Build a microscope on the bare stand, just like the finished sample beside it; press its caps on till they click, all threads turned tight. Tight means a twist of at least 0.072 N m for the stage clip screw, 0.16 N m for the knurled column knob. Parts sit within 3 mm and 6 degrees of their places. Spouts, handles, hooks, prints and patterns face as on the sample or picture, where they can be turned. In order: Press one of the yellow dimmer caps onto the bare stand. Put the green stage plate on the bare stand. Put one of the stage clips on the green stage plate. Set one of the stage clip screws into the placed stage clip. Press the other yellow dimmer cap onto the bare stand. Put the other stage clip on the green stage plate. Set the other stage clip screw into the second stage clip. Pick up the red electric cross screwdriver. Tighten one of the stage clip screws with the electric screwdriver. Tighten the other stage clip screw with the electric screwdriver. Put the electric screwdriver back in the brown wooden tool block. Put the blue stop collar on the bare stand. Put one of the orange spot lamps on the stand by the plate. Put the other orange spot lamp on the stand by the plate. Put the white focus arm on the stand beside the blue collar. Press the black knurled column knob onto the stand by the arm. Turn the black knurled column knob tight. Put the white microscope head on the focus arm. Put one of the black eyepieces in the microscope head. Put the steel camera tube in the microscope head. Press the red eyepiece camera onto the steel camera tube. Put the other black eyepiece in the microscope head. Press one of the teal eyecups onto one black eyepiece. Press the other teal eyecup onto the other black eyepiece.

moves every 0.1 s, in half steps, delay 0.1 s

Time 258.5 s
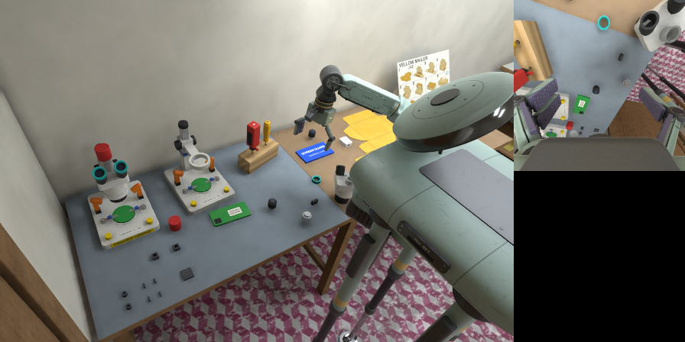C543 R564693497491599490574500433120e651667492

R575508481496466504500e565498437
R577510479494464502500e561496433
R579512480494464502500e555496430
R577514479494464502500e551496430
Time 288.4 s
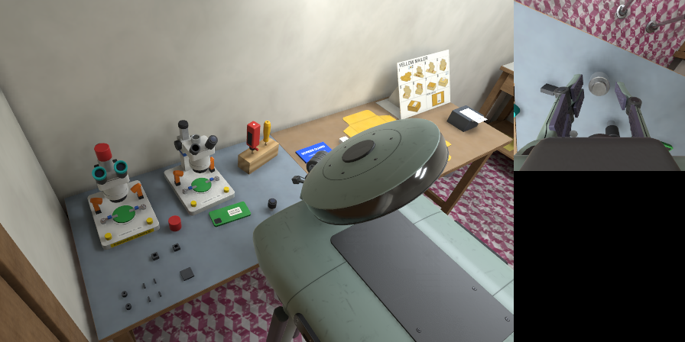C543 R562745455500600500437500422046e630687396

R500518500500500500460
R500506500500500500462
hold
hold
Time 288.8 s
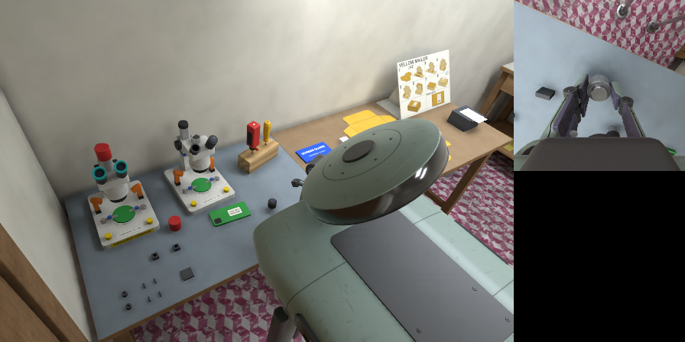C543 R562747455500600500437500422035e630687396

R500482500
R496458504
R485428515502498500500
R471414527500496500500
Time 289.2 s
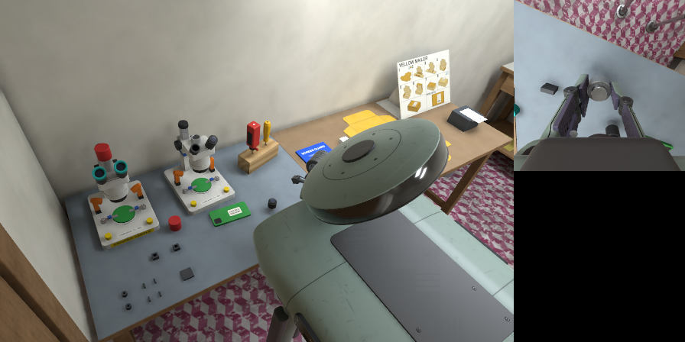C543 R561741456500600500437500422034e630685396

R458410542500496500500
R448416554500494500500
R439426563500494500500
R435434571500494500500
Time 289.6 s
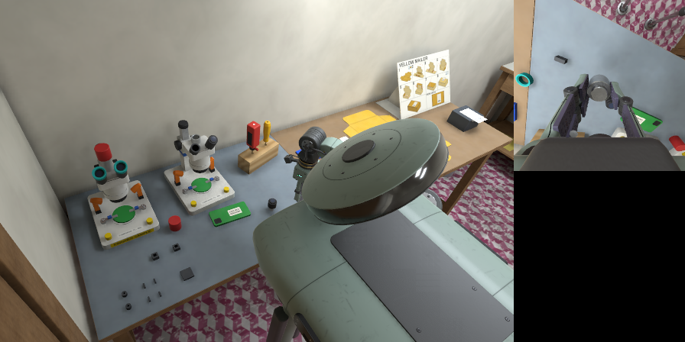C543 R552723465500600500440500420034e624675407

R431442573
R427448575502494500500
R425454573502494500500
R421456573502494502500
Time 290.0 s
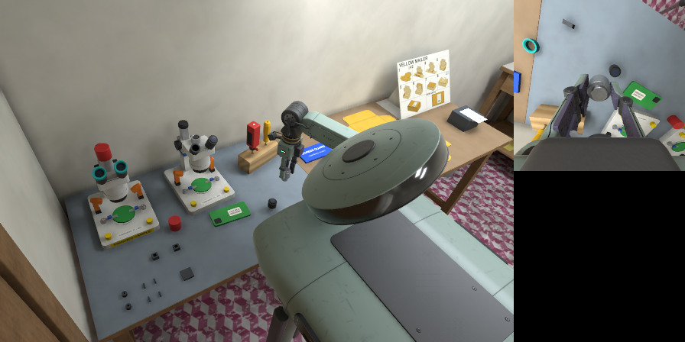C543 R535710482500600500444500417034e607665430

R419460570502496502500
R415460568502496500500
R411462562502494500500
R407460558504494500500
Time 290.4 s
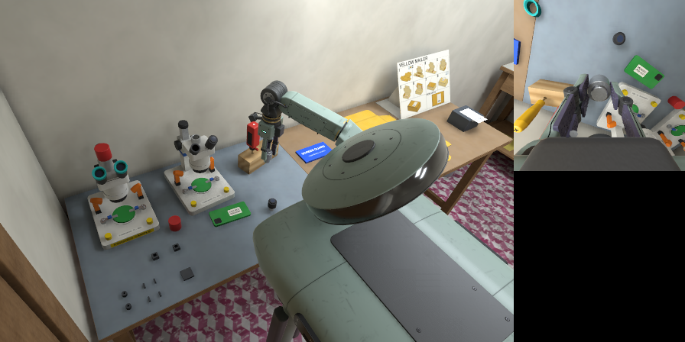C543 R520703494500600500446500416034e594662441

R404460550504494500500
R402458542
R400454532502496500500
R399452523502494500500
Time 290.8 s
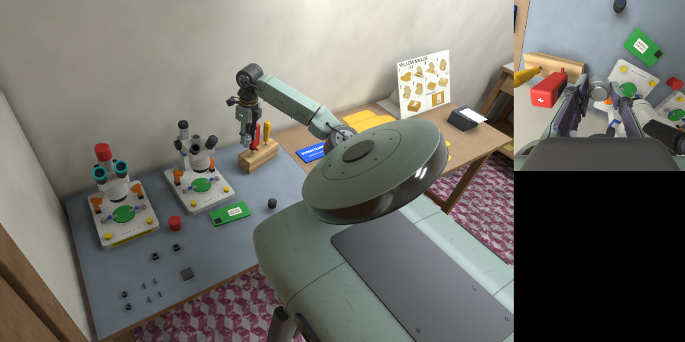C543 R500694504500600500449500414034e573658451

R397452511502494500500
R398450499502494502500
R398450487502496500500
R399450475502496500500
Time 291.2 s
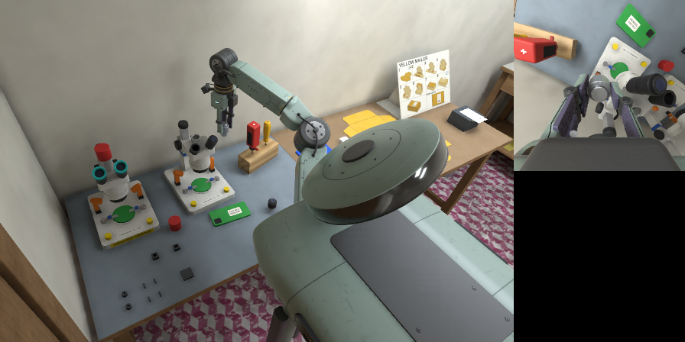C543 R479683505499600501453500412034e550654455

R403456466502496500500
R418468462502496500500
R439492467
R463514478
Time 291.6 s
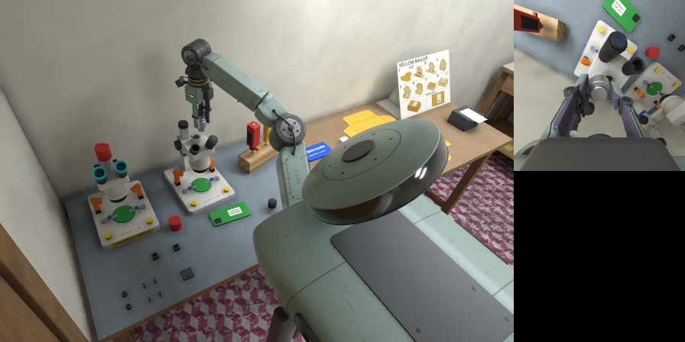C543 R459675497500600502456501410034e529651452

R486516491
hold
R500500500
hold
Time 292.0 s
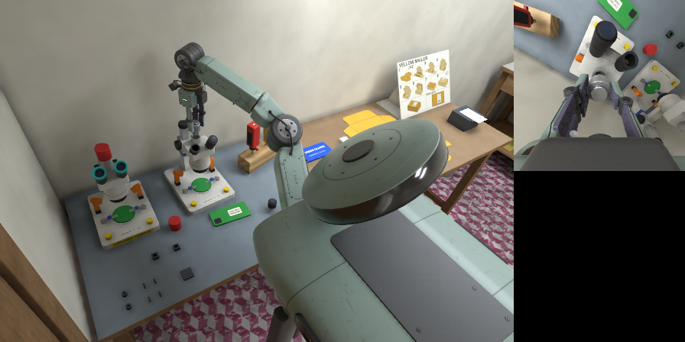C543 R457677496499600502456501410034e529651453

R500502500
R500504500
R500508500
R500512498
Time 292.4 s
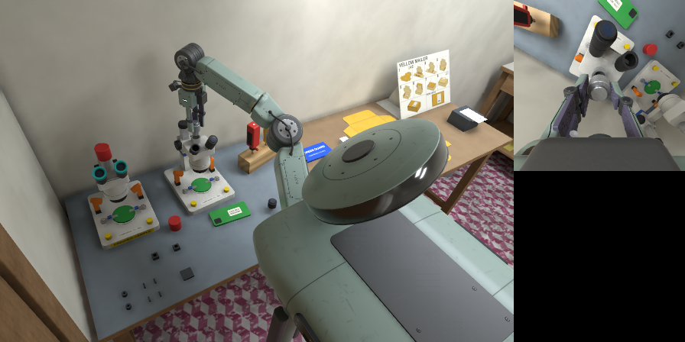C543 R457678496499600502456501410034e529651453

R500512498
R500512500
R500510500
R500512500
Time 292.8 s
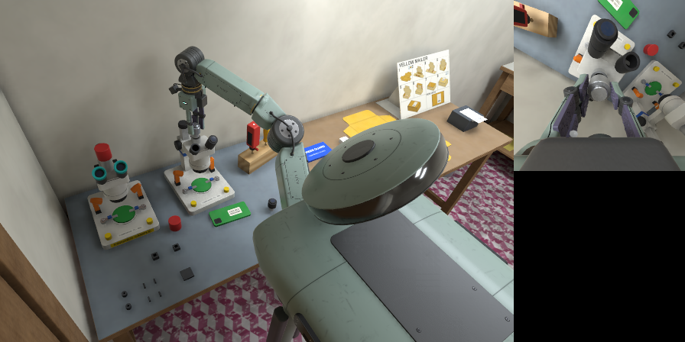C543 R457681496500600502456501410034e530652454

R500510500
R500512500
R500512500
R500512500
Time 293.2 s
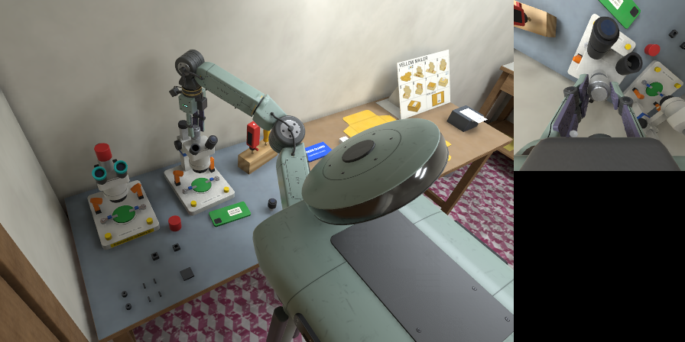C543 R457683496499600502456501410034e531653454

R500512500
R500512500
R498510500
R500510500
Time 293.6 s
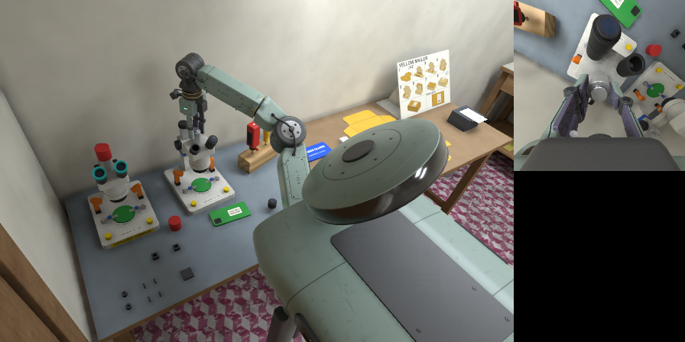C543 R457686496499600502456501410034e532654455

R500514500
hold
R500498502
hold
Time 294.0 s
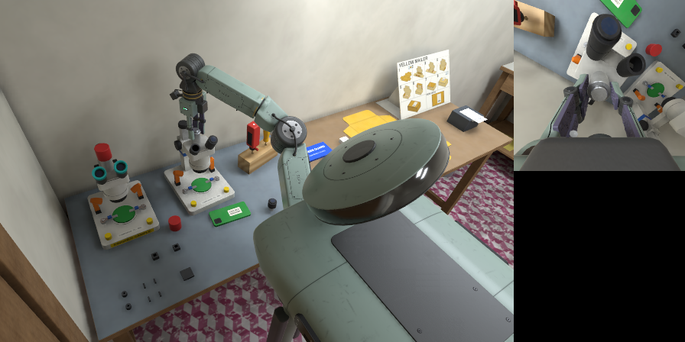C543 R457686496499600502456501410034e533655455

R500498500500500500500
hold
hold
hold
R500498500500500500513
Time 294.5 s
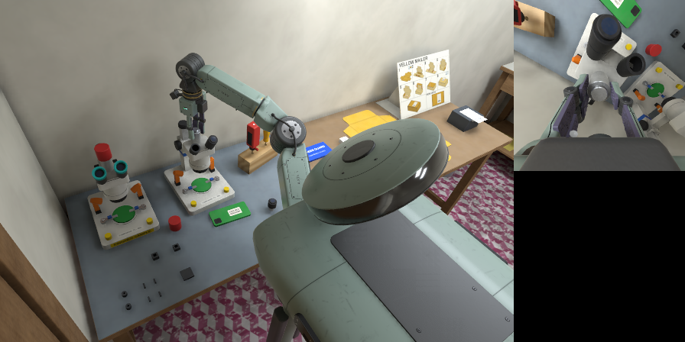C543 R457686496499600502456501410034e532654455

hold
hold
hold
hold
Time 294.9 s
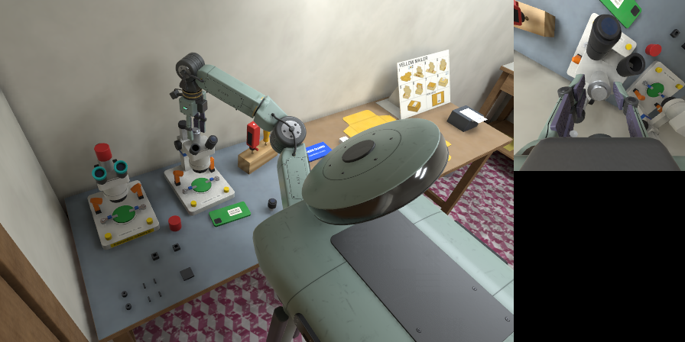C543 R457685496499600502456501410047e532654455

hold
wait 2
R500480500
R498458498
R490440498
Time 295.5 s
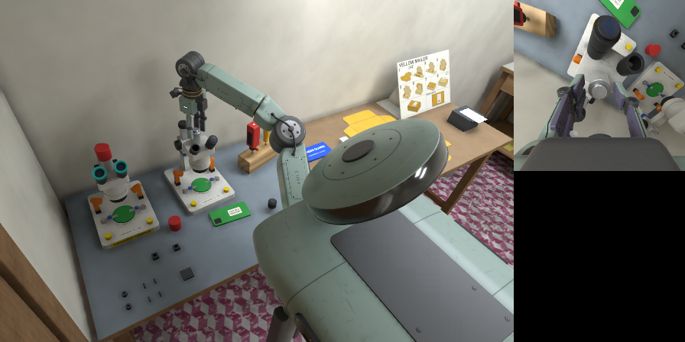C543 R457681496499600501456501410047e530653454

R476440497500498500515
R442468493500494500500
R413502486500490500500
R403538472500488498500
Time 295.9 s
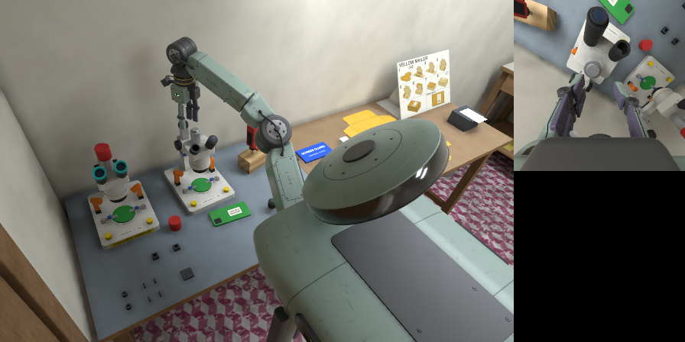C543 R446674494499600501459500409047e515652449

R416558458500488498500
R443570441500490500500
R467576426500490502500
R496574418500490502500
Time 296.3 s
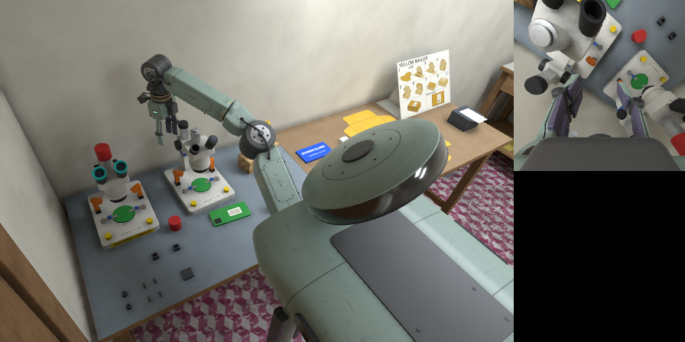C543 R433688483500600501466501406062e512656451

R514572413500490500500
R528570413498490500500
R534570413498490500500
R538574416498490500500
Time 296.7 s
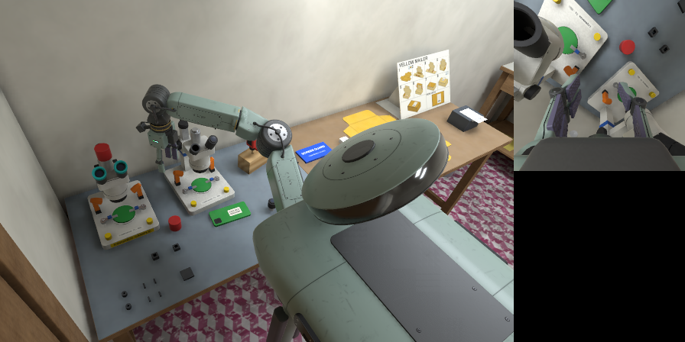C543 R436701467500600501473501404062e522658455

R532576419496490500500
R523586425496490500500
R513592435498490500500
R502594452498490500500
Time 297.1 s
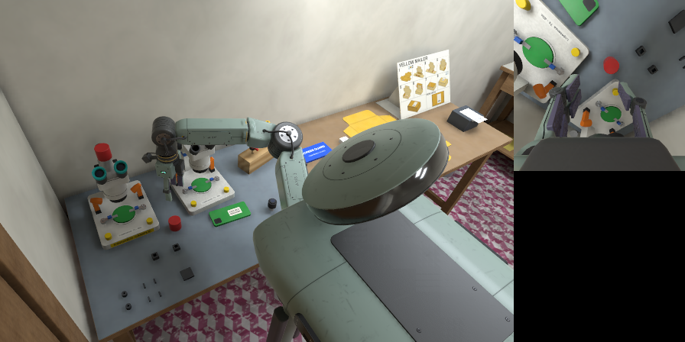C543 R442720450500600501481501402062e532664460

R494594464498492500500
R491576480
R494552492500498500500
R498526498
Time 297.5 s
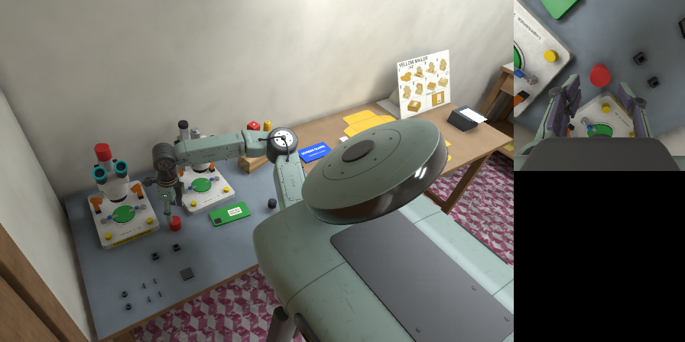C543 R441735445500600500484500401062e530670461

hold
hold
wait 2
R502514500
R502528500
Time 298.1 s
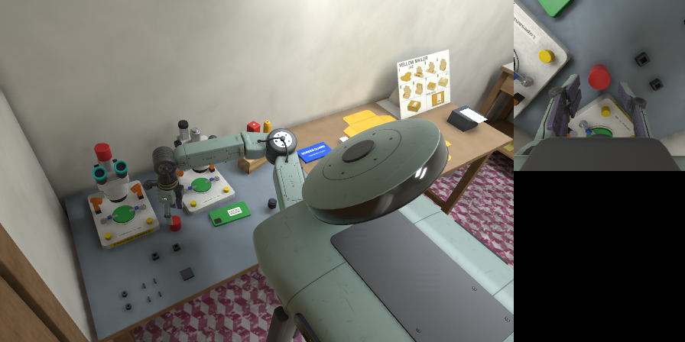C543 R441737445500600500485500401062e529672462

R502542500
R500546500
R500544500
R498534500500500500460
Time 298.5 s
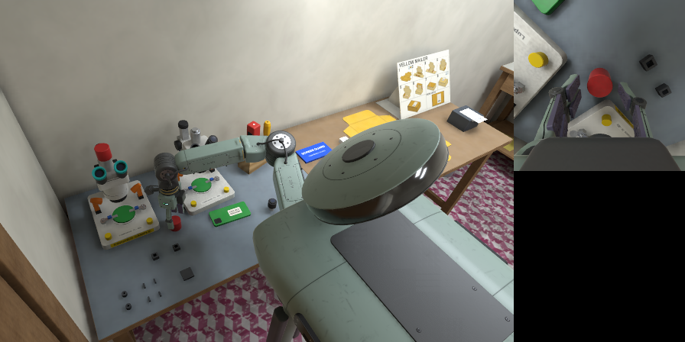C543 R441745445500600500485500401062e529675463

R500528500500500500460
R500524500500500500460
R500514500500500500460
R500504500500500500460
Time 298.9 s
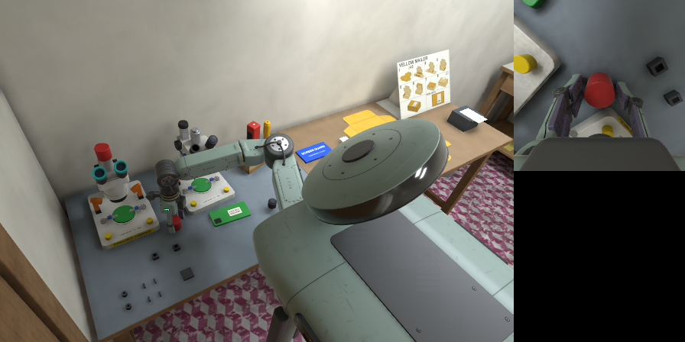C543 R441751445500600500485500401052e528678463

R500500500500500500460
R500500500500500500490
R500500500500500500490
R500500500500500500490
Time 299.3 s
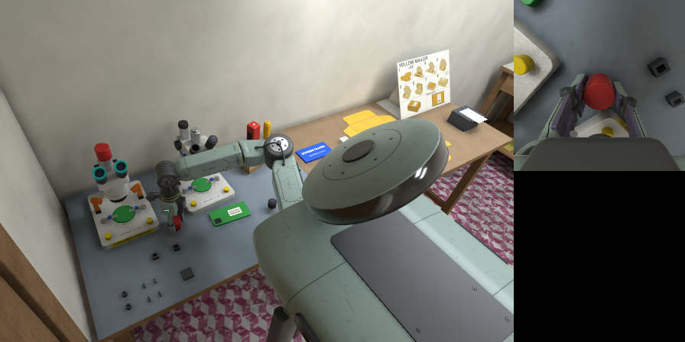C543 R441752445500600500485500401042e528678464

hold
hold
hold
R500480502
R500458508
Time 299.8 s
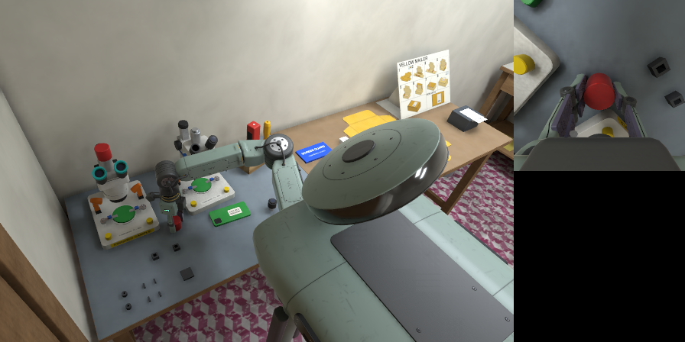C543 R441751445500600500485500401042e528678463

R495436528500504500500
R490424550500506500500
R483416563500508500500
R479414567500508500500
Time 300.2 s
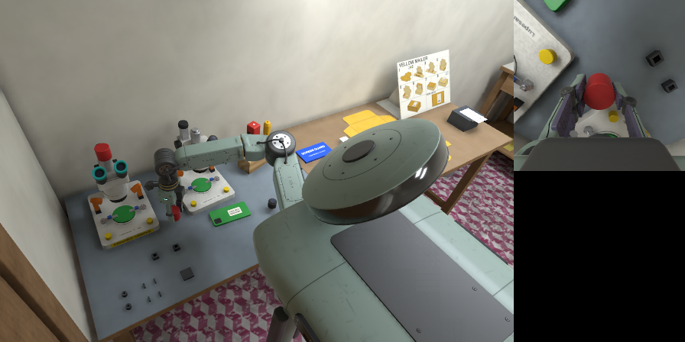C543 R440740450500600500482500402042e529673462

R473412561500508500500
R470406555502508500500
R470402537502508500500
R477396523502510502500
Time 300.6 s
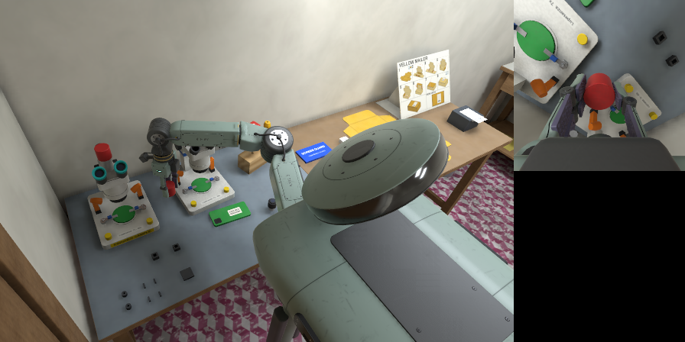C543 R435721463500600499477500403042e525667459

R491392516502510502500
R507392514502510500500
R525396521500510500500
R539402532500510500500
